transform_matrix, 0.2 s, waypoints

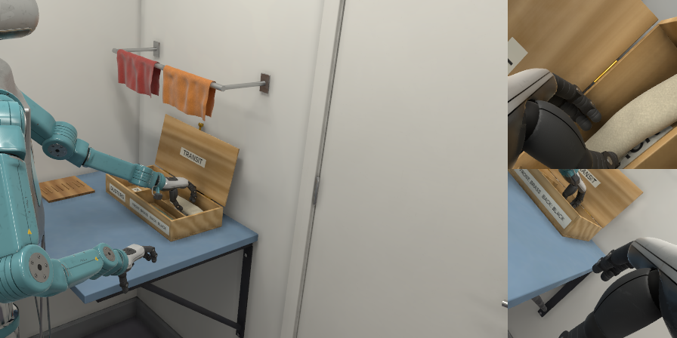R 364 -154 850, 34 23 -91, 75 52 41, 96, tips 22 -6 125, 21 106 124, 4 107 125. L 671 238 845, 42 7 -91, -90 -14 -42, 39, tips 15 -20 124, 21 -74 125, 4 -74 125. Base. Camera -52 -1382 1675, 49 80 -36, 87 -49 9
right matrix: -0.571 0.745 0.344 0.364 0.821 0.522 0.232 -0.154 -0.007 0.415 -0.910 0.850; gripper: 0.096; thumb: 0.022 -0.006 0.125; index: 0.021 0.106 0.124; middle: 0.004 0.107 0.125
left matrix: 0.157 -0.896 0.415 0.671 -0.988 -0.141 0.068 0.238 -0.002 -0.421 -0.907 0.845; gripper: 0.039; thumb: 0.015 -0.020 0.124; index: 0.021 -0.074 0.125; middle: 0.004 -0.074 0.125
base: 0.000 0.000 0.000

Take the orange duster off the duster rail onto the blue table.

right matrix: -0.571 0.745 0.344 0.365 0.821 0.522 0.231 -0.154 -0.007 0.415 -0.910 0.852; thumb: 0.015 -0.004 0.124; index: 0.021 0.097 0.125; middle: 0.004 0.102 0.125
left matrix: 0.157 -0.896 0.415 0.671 -0.988 -0.141 0.068 0.238 -0.002 -0.421 -0.907 0.847; thumb: 0.015 -0.021 0.124; middle: 0.004 -0.075 0.125
base: 0.000 0.000 -0.001
